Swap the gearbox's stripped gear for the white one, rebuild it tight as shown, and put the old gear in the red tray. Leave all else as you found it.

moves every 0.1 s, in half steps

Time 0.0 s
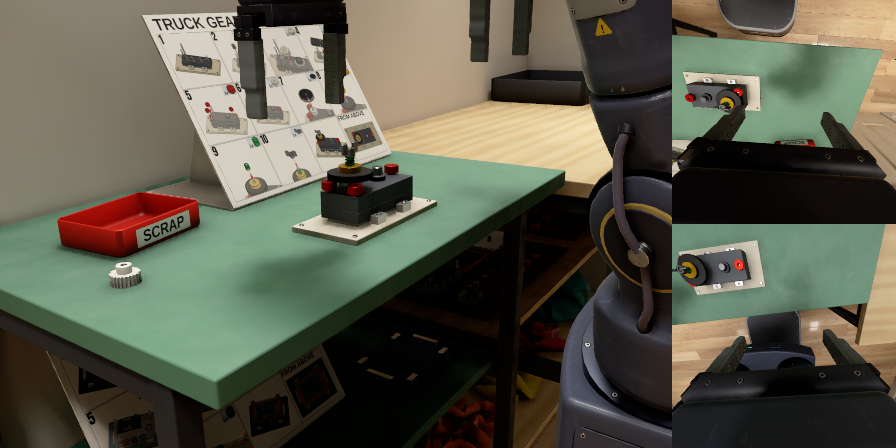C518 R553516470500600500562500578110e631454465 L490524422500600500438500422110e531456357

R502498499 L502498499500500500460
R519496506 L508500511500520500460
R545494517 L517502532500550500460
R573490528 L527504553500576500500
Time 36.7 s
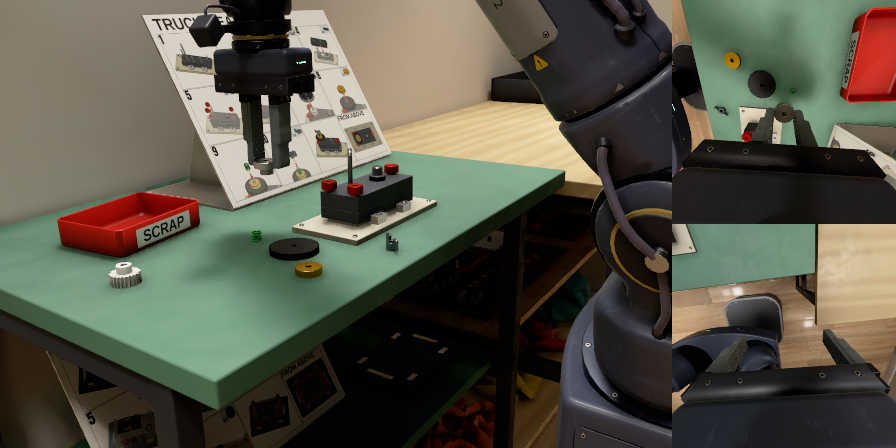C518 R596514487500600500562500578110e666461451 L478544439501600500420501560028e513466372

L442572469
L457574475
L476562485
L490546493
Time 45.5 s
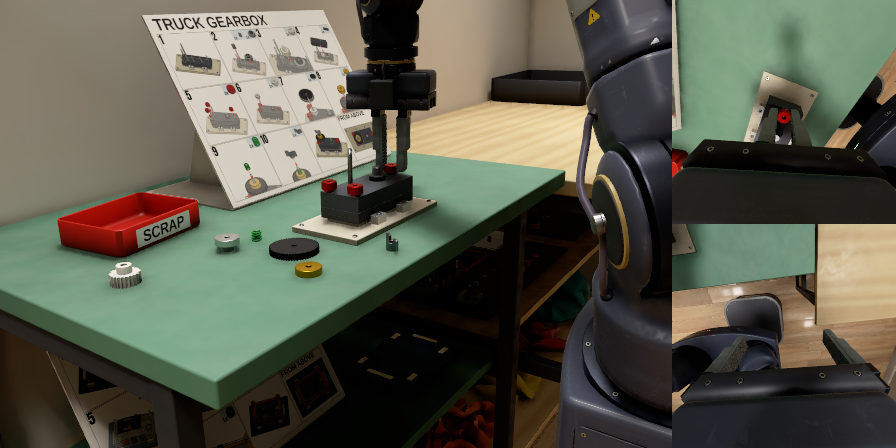C518 R596514487500600500562500578110e666461451 L518552470500600500593500464018e550463406

L500498497500504500510
L500498497500510500506
L500498497500520500500
L500498497500534500500
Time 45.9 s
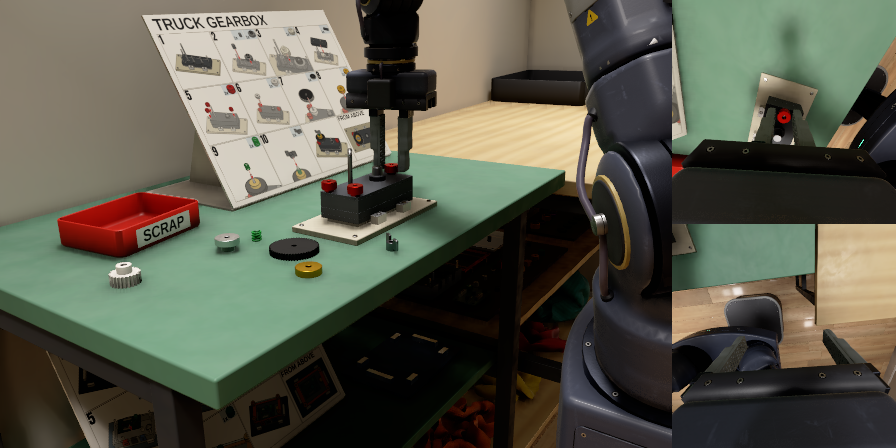C518 R596514487500600500562500578110e666461451 L518552470500600500589500455024e549463405

L500500497500568500500
L499500498500602500500
L500498497500618500500
L500498497500622500500
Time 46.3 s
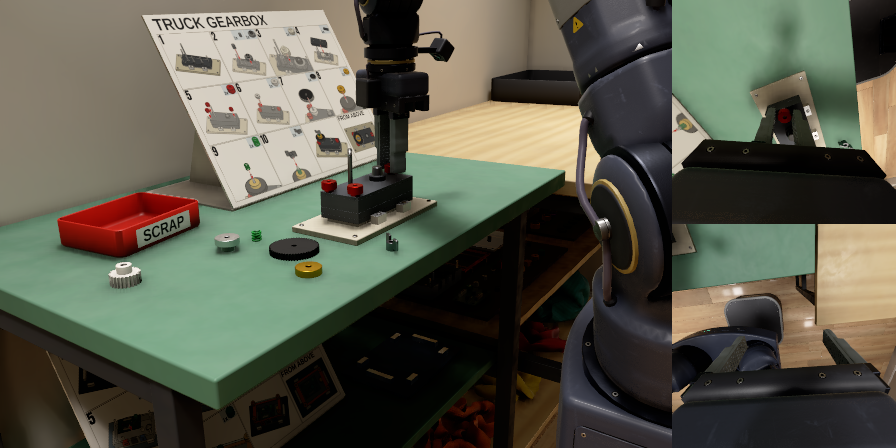C518 R596514487500600500562500578110e666461451 L518552470500600500536500407024e544463403

L500498497502620499500
L500498497502622499500
L500498497500620500500
L502500499500622500500
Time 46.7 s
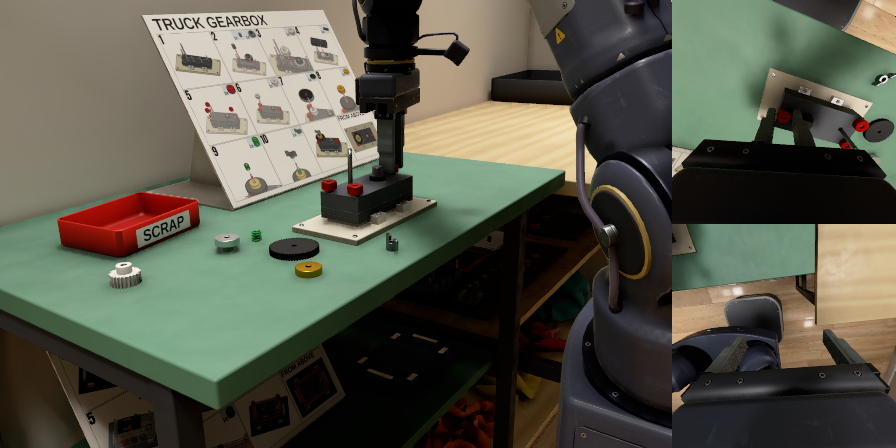C518 R596514487500600500562500578110e666461451 L518552470500600500460500409024e536464400

L502498499500618500500
L500498497500620500500
L500498497500620500500
L500500497500622500500
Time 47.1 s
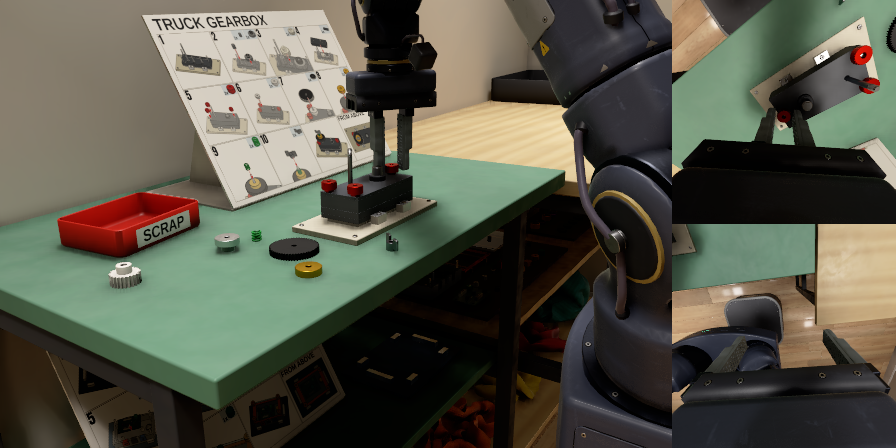C518 R596514487500600500562500578110e666461451 L518552470500600500401500483024e529466398

L500500497500624500500
L500500497500622500500
L500498497500622500500
L502498499500622500500
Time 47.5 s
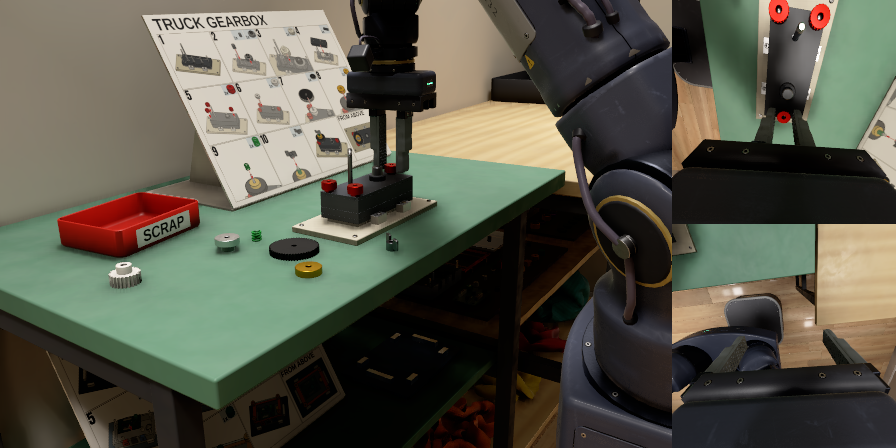C518 R596514487500600500562500578110e666461451 L518552470500600500424500565024e523468396

L502498499500622500500
L500500497500622500500
L500500497500620500500
L500500497500622500500
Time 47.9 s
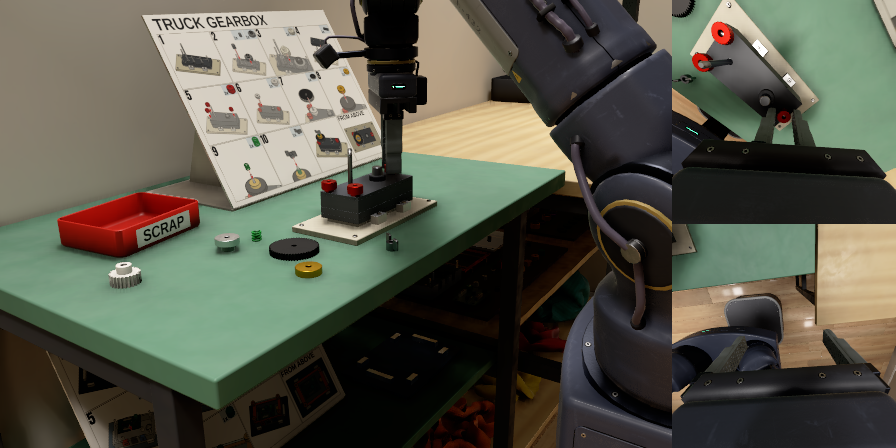C518 R596514487500600500562500578110e666461451 L518552470500600499503501600024e517471395

L499498498500622500500
L499498498500620500500
L500498497500620500500
L502498499502616499500
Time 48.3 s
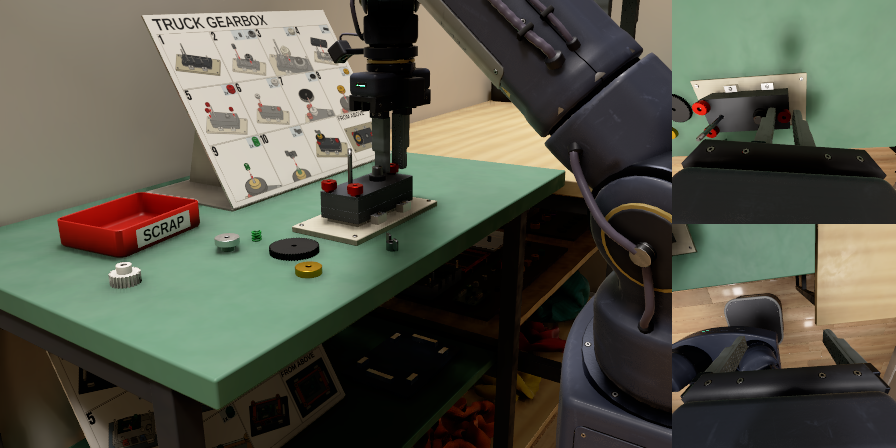C518 R596514487500600500562500578110e666461451 L518552470500600500579500562024e511475395

L502500499502572499500
L500500497500528500500
hold
L502498499
L502498499500498500490
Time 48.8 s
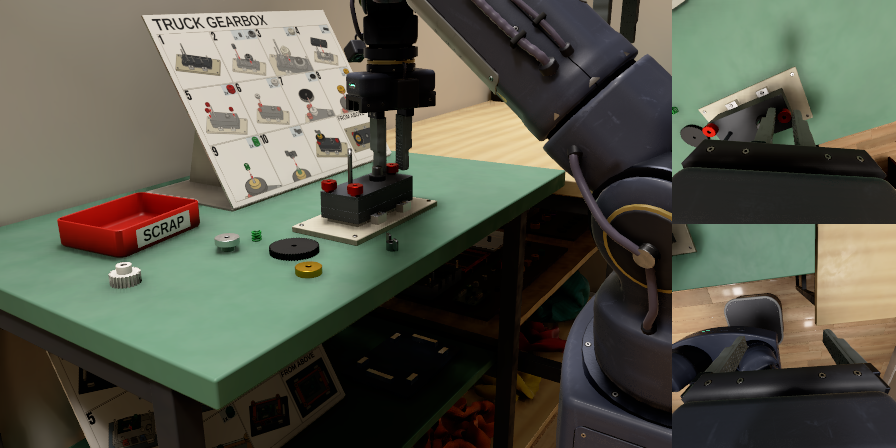C518 R596514487500600500562500578110e666461451 L518552470500600500590500543024e509477394

L502498499500496500500
L500498497500490500500
L500498497500480500500
L500500497500466500500
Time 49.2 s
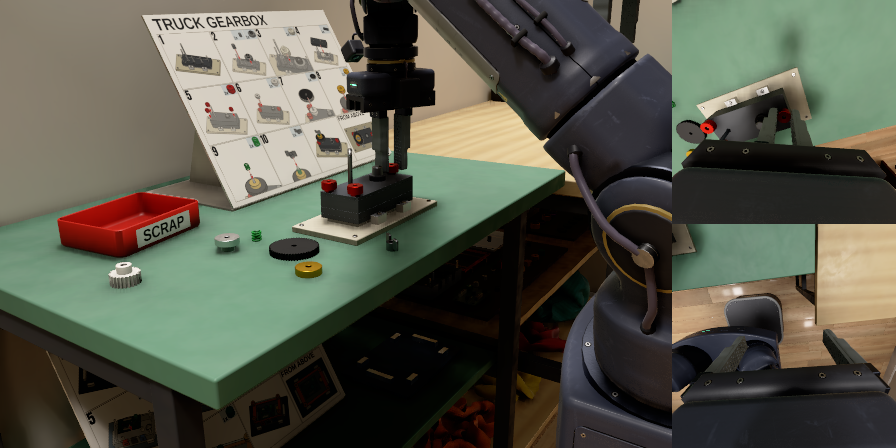C518 R596514487500600500562500578110e666461451 L518552470500600499587500549018e510477394

L502500499500432500500
L502500499500398500500
L502500499501382502494
L502500499501380502500
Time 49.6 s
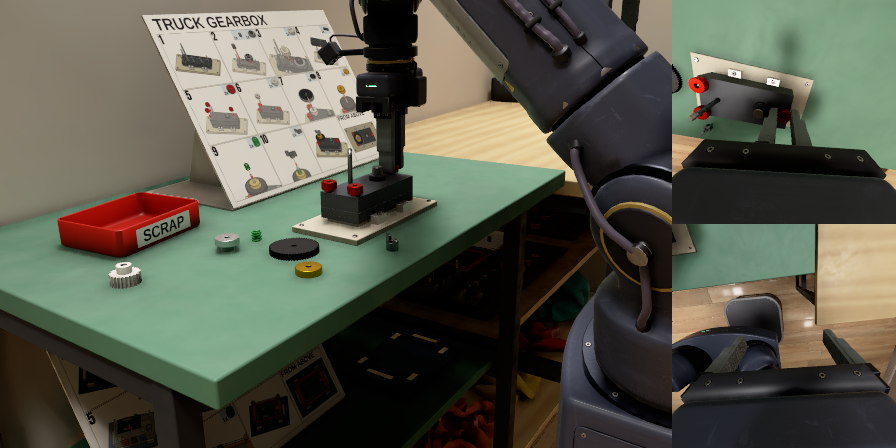C518 R596514487500600500562500578110e666461451 L518552470500600500540500592018e514473395

L502500499500378500500
L502500499500380500500
L502500499500378500500
L502500499500376500500
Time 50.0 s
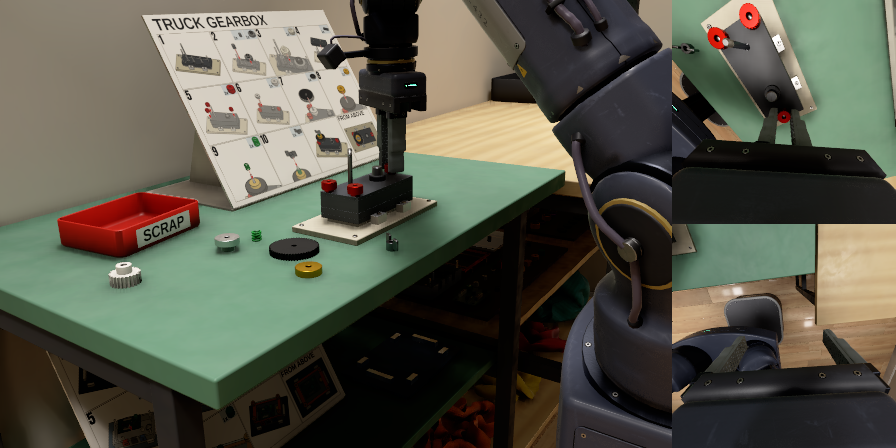C518 R596514487500600500562500578110e666461451 L518552470500600500453500588018e520470396

L502500499500380500500
L502500499500382500500
L502500499500378500500
L500500500500376500500
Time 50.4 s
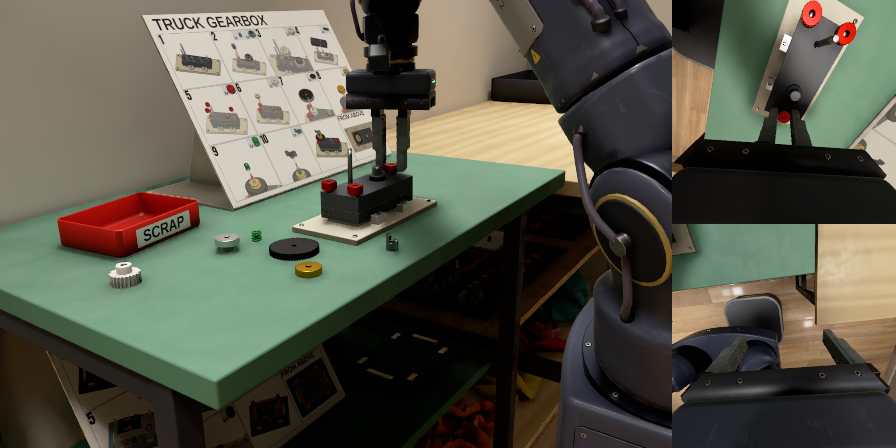C518 R596514487500600500562500578110e666461451 L518552470500600500402500521018e526467397

L500500500500378500500
L500500500500378500500
L500500500501380502500
L500500500501380502500
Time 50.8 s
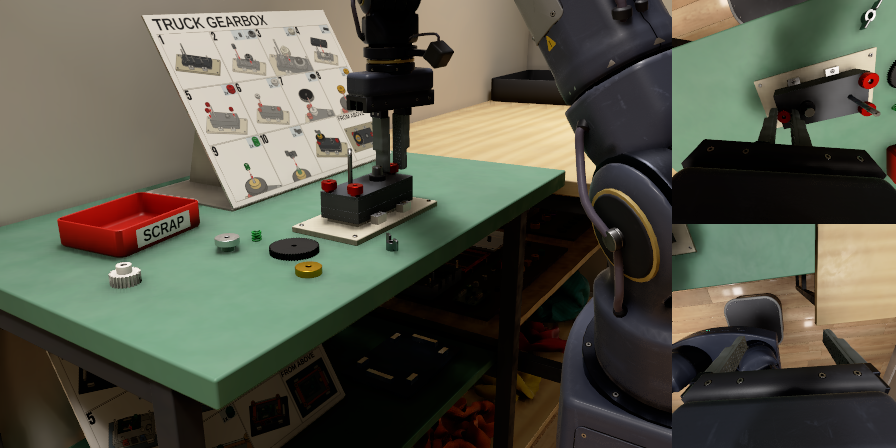C518 R596514487500600500562500578110e666461451 L518552470500600500422500437018e533465399

L500500500500380500500
L500500500500378500500
L500500500500378500500
L500500500500380500500
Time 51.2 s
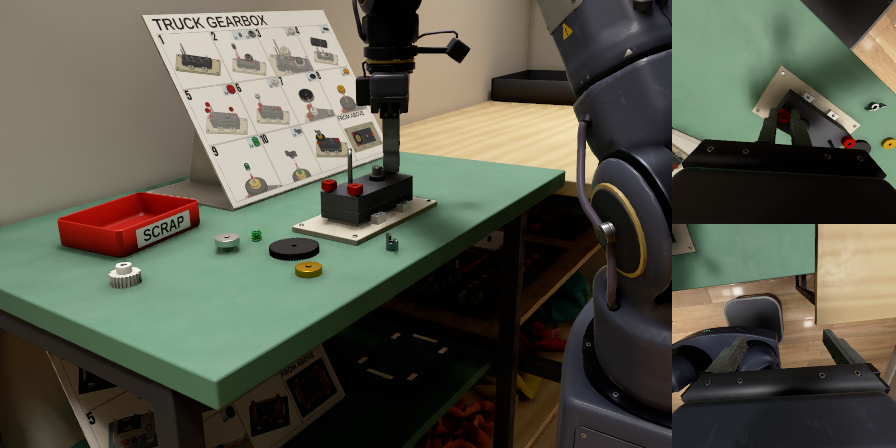C518 R596514487500600500562500578110e666461451 L518552470501600500499500400018e540463401

L500500500498378501500
L500500500500378503500
L499500498501378502500
L500500500501386502500
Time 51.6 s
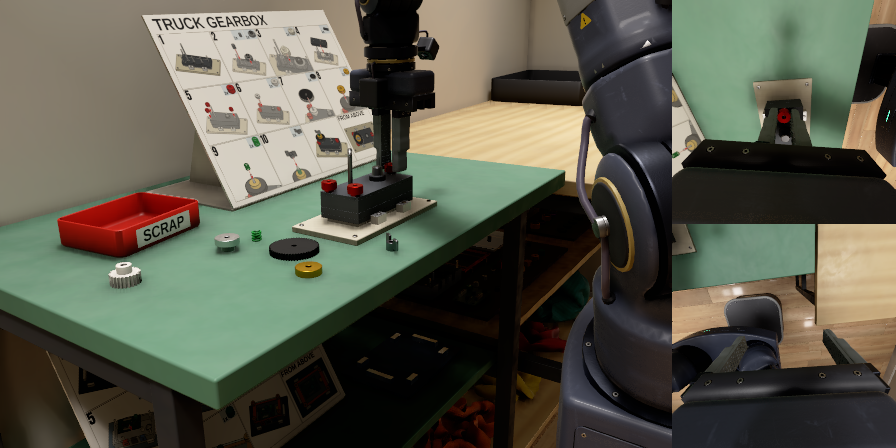C518 R596514487500600500562500578110e666461451 L518552470500600500577500436018e547463404

L500500500500428500500
hold
hold
hold
L500498497500500500500
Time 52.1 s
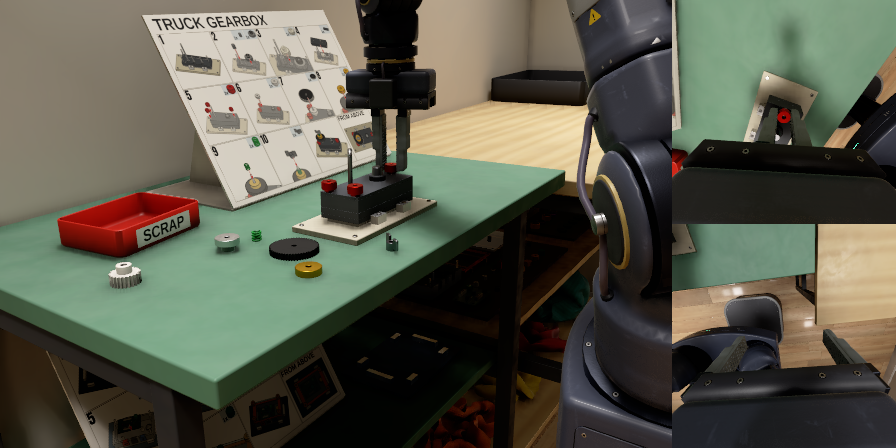C518 R596514487500600500562500578110e666461451 L518552470500600500593499464018e550464406

hold
hold
hold
L500500497500506500510
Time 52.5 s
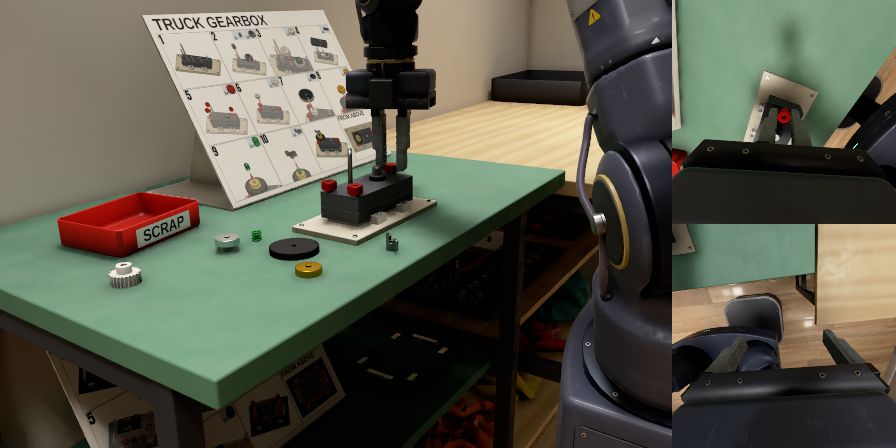C518 R596514487500600500562500578110e666461451 L518552470500600499593499464018e550463406

L502500499501512502506
L500500500501520502500
L500500500500534500500
L500498497500568500500
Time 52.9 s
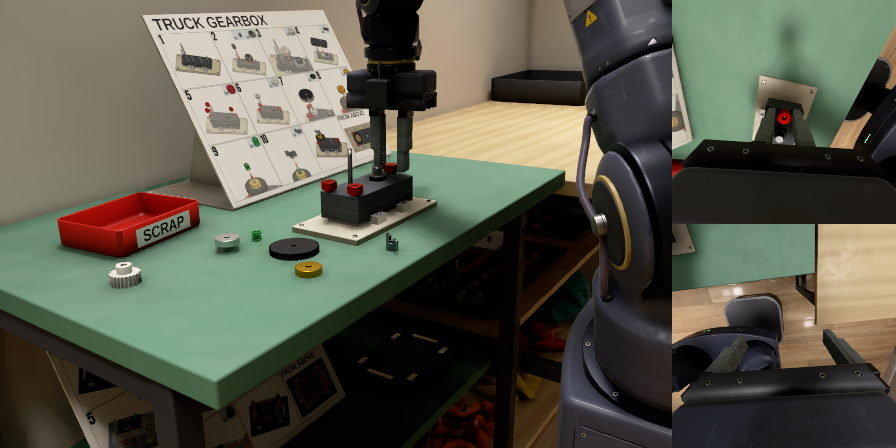C518 R596514487500600500562500578110e666461451 L518552471500600499584500446024e549463405

L499498496500600500500
L500498497502618499500
L500498497502622499500
L500498497500620500500
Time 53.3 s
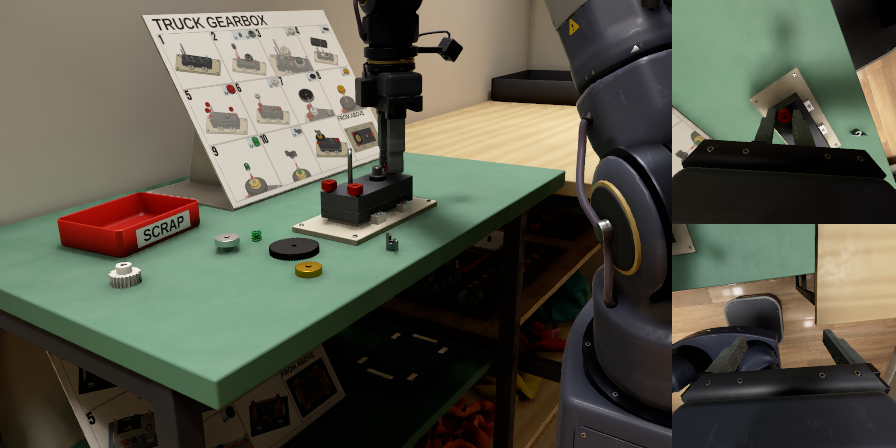C518 R596514487500600500562500578110e666461451 L518552471500600500525500403024e542463402

L500498497500620500500
L500498497500620500500
L500498497500620500500
L500500497500622500500
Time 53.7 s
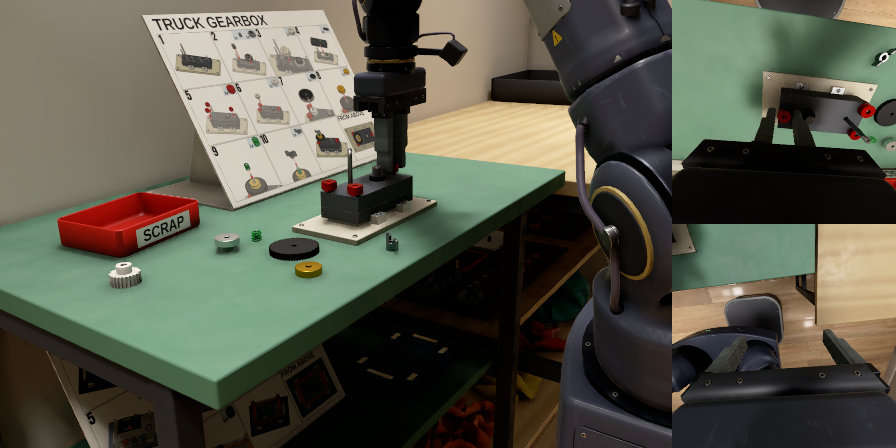C518 R596514487500600500562500578110e666461451 L518552470500600500433500426024e535464400

L500500497500622500500
L500498497500622500500
L502498499500620500500
L502498499500622500500
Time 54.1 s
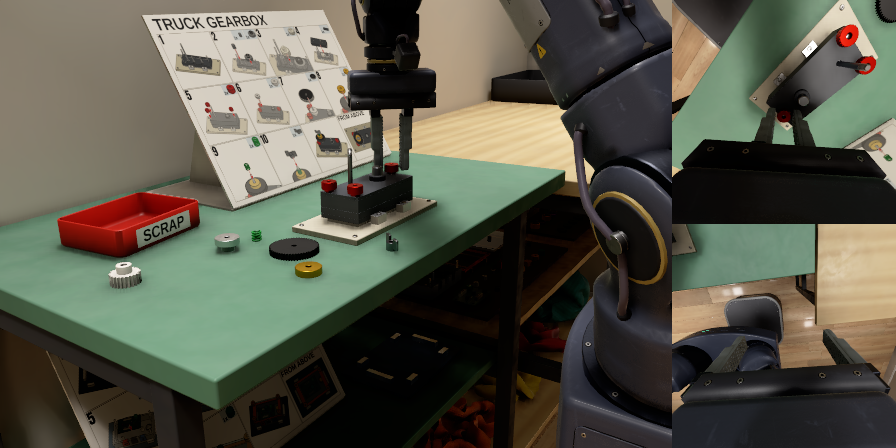C518 R596514487500600500562500578110e666461451 L518552471500600500400500505024e528466398

L500500497500620500500
L500498497500620500500
L500498497500620500500
L502500499500620500500
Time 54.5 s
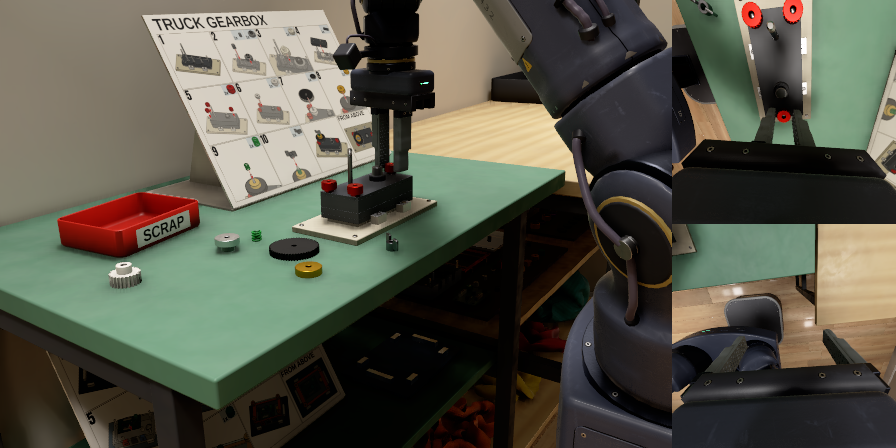C518 R596514487500600500562500578110e666461451 L518552470500600500441500581024e522469396

L500500497500620500500
L500500497500620500500
L500498497500622500500
L502498499500622500500
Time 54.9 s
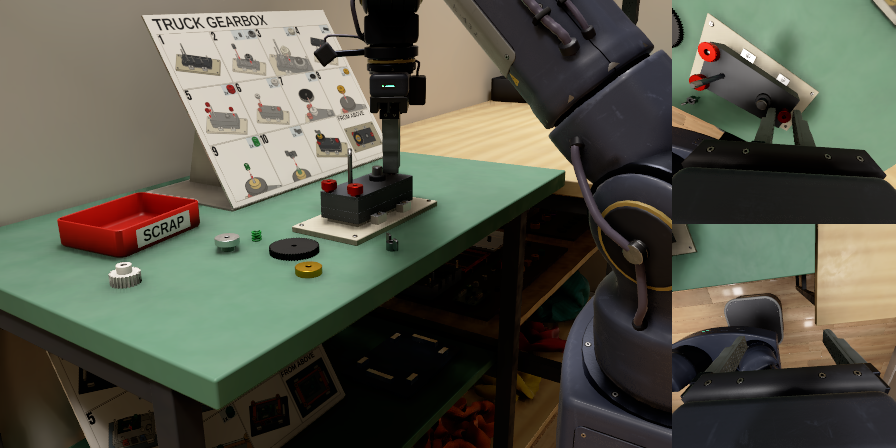C518 R596514487500600500562500578110e666461451 L518552470500600500526500597024e516472395

L500498500500620500500
L500500497500618500500
L500500497502612499500
L500500497500572500500
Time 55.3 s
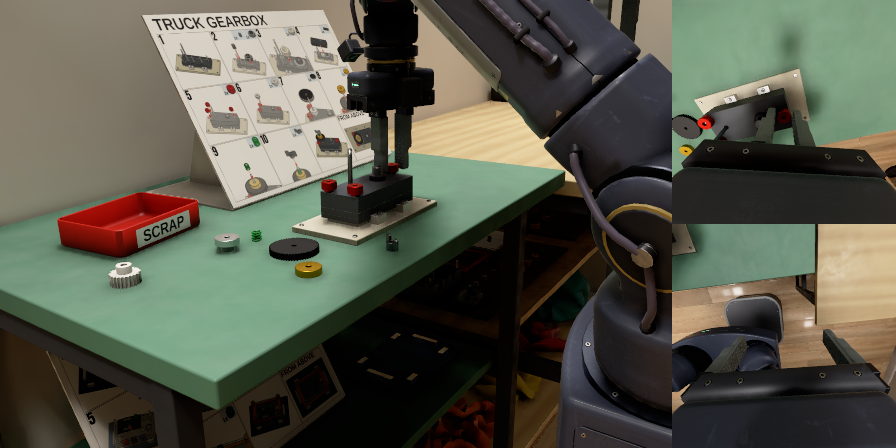C518 R596514487500600500562500578110e666461451 L518552470500600500588500547024e510476394

L500498497500526500500
L502498499
hold
L502500499500500500490
L502498499500496500500
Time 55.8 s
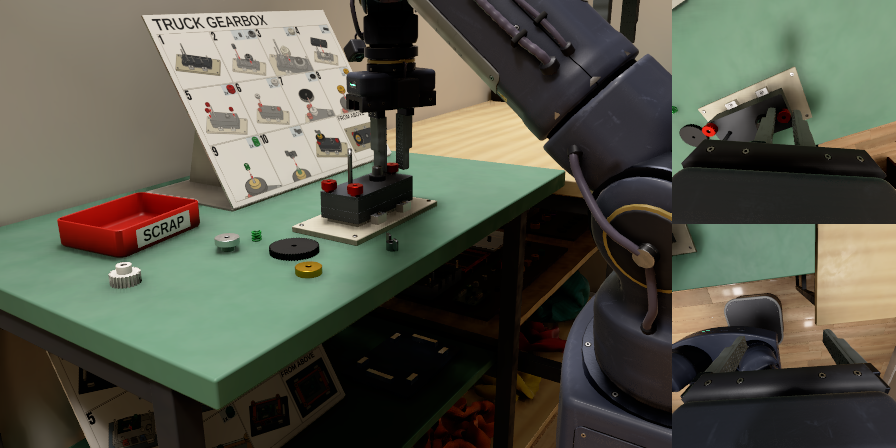C518 R596514487500600500562500578110e666461451 L518552470500600500590500543024e510477394

L499498498500490500500
L499498498500480500500
L500498497500466500500
L502498499500432500500
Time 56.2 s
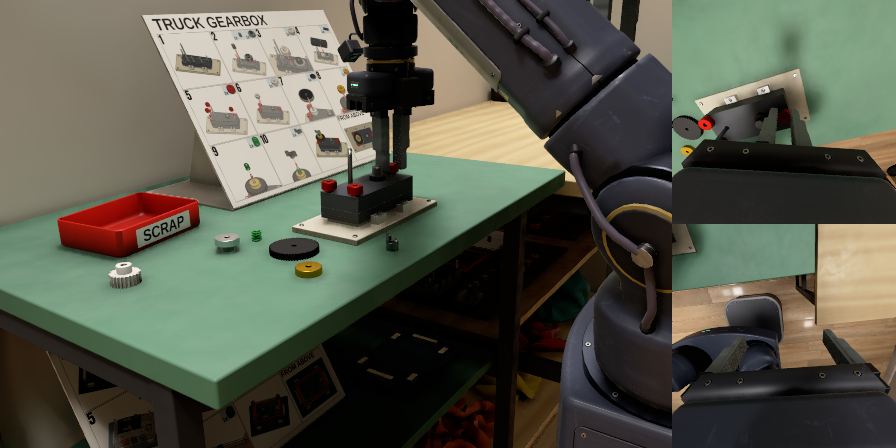C518 R596514487500600500562500578110e666461451 L518552470500600500583500556018e511476394

L502498499500400500494
L502498499501382502500
L502498499501380502500
L502498499500378500500
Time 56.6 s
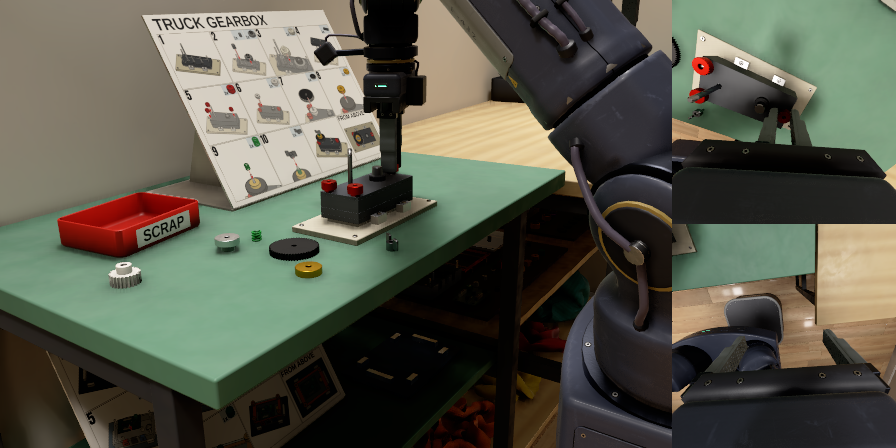C518 R596514487500600500562500578110e666461451 L518552470500600500519500598018e516472395

L502498499500378500500
L502498499500380500500
L502498499500378500500
L502498499500380500500
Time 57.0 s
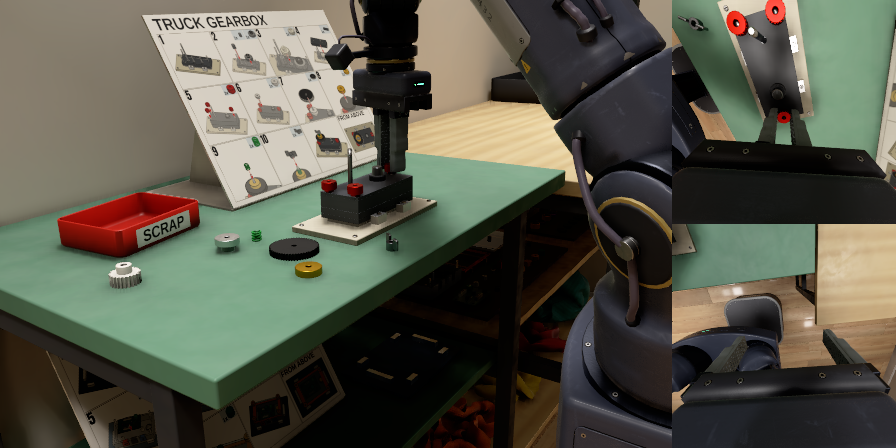C518 R596514487500600500562500578110e666461451 L518552470500600500435500576018e522469396

L502498499500380500500
L502498499500378500500
L500498500500378500500
L500498500500380500500
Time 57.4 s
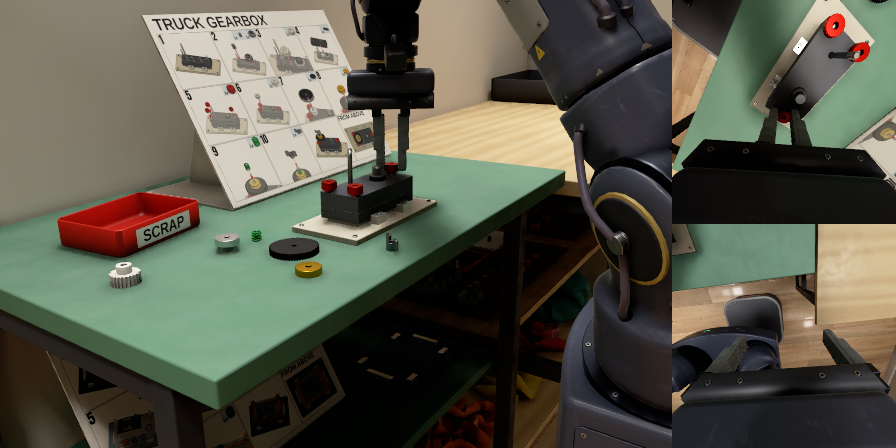C518 R596514487500600500562500578110e666461451 L518552470500600500400500499018e528466398

L500498500500378500500
L500498500501378502500
L500498500501378502500
L500498500500380500500
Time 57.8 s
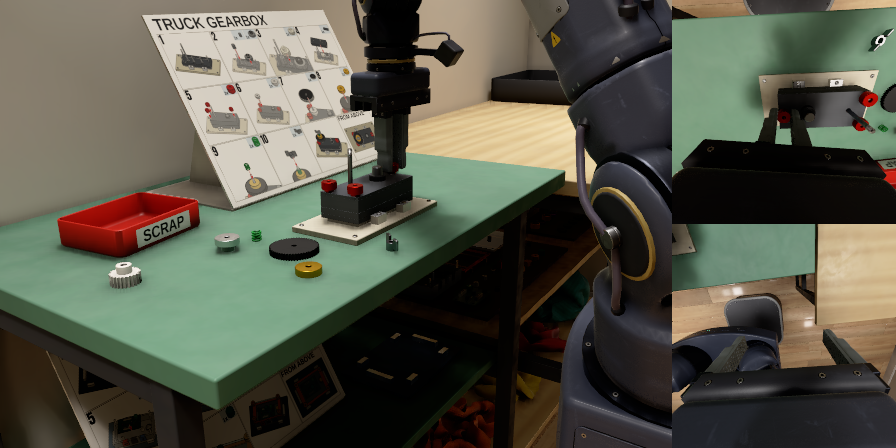C518 R596514487500600500562500578110e666461451 L518552470500600500438500421018e535464400

L500498500500380500500
L500498500500380500500
L499498498501378502500
L499498498500378503500
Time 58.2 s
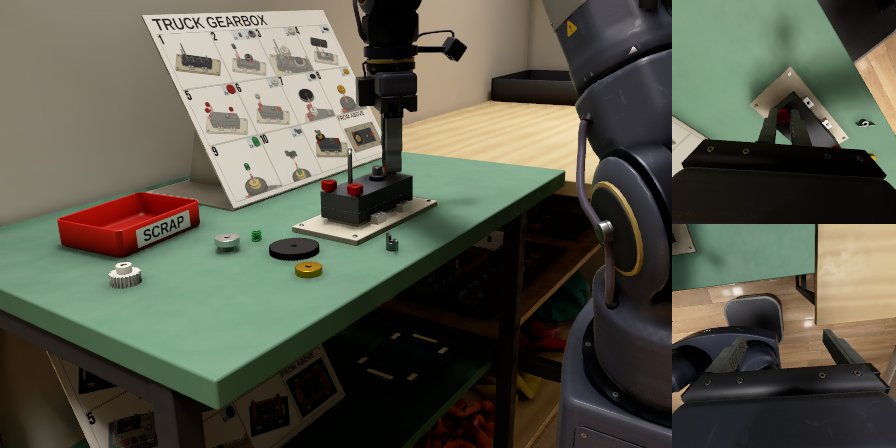C518 R596514487500600500562500578110e666461451 L518552470501600500521500402018e542463402

L499498498498378501500
L499498498500378500500
L499498498501388502500
L499498498501426502500
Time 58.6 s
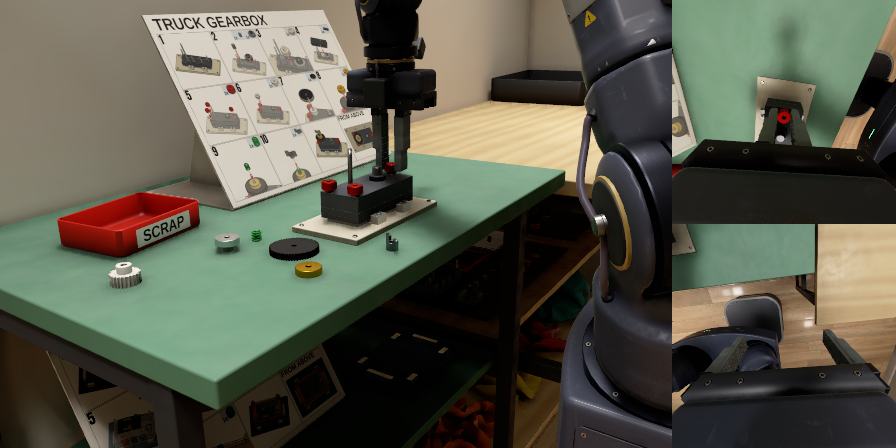C518 R596514487500600500562500578110e666461451 L518552470500600500589500454018e549463405

hold
hold
hold
L500498497500504500510
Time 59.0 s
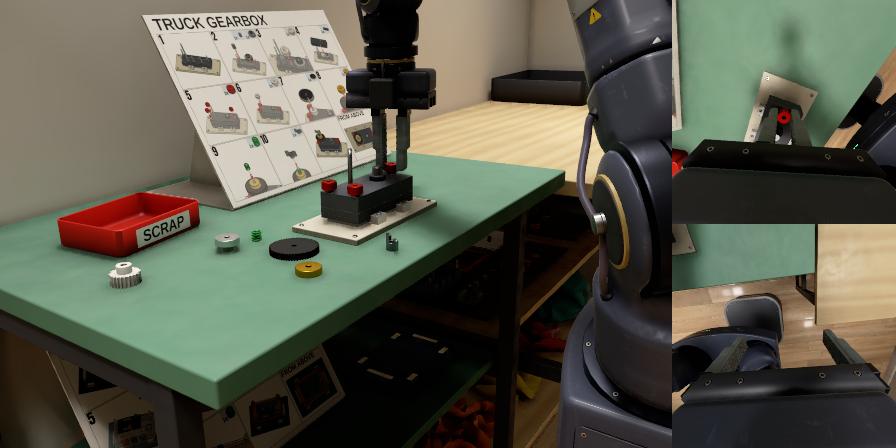C518 R596514487500600500562500578110e666461451 L518552470500600500593500464018e550463406

L500498497500510500506
L500498497500520500500
L500500497500534500500
L500500497500568500500
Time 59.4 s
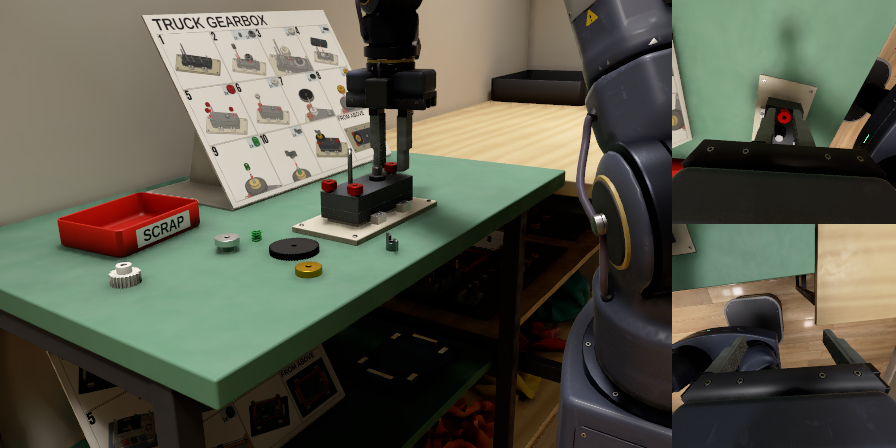C518 R596514487500600500562500578110e666461451 L518552471500600500584500446024e549463405

L500500497500602500500
L500498497500618500500
L500498497500622500500
L500498497500622500500
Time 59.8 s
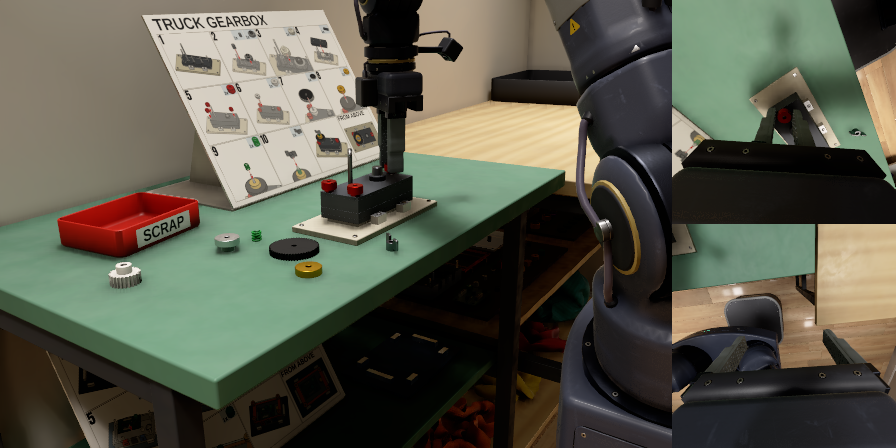C518 R596514487500600500562500578110e666461451 L518552471500600500514500401024e542463402

L500498497502620499500
L500498497502620499500
L500498497500620500500
L502498499500620500500
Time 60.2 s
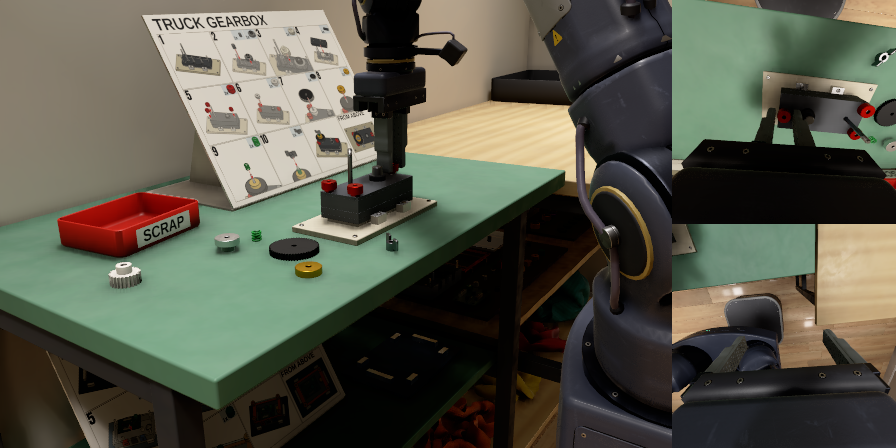C518 R596514487500600500562500578110e666461451 L518552470500600500433500426024e535464400

L502498499500622500500
L500500497500622500500
L500500497500622500500
L500498497500620500500
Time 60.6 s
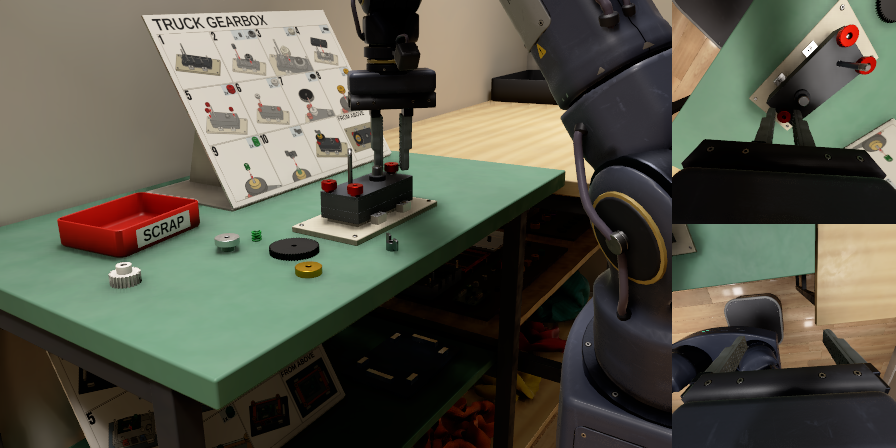C518 R596514487500600500562500578110e666461451 L518552470500600500400500505024e528466398

L500498497500620500500
L500498497500622500500
L502500499500622500500
L502500499500622500500
